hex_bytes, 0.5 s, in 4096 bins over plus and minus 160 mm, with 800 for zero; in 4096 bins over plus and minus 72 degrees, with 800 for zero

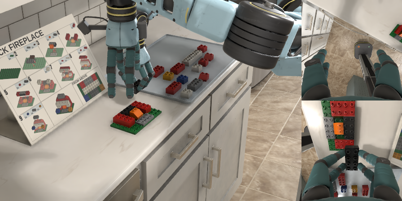R -55 722 1427, 1 100 0, -86 1 52, 26, tips 19 -21 130, 19 21 131, -19 21 131, -19 -21 131. L -61 452 924, 0 100 0, 8 0 100, 112, tips 19 66 131, 19 -66 131, -19 -66 131, -19 66 131. Base. Camera 1726, -1 48 88, 100 1 0

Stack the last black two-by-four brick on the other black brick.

A727DA90A80D803802E588008008008008008008008008008008008007FC7FB800800800800000800800800800800800800800800800800800800800800
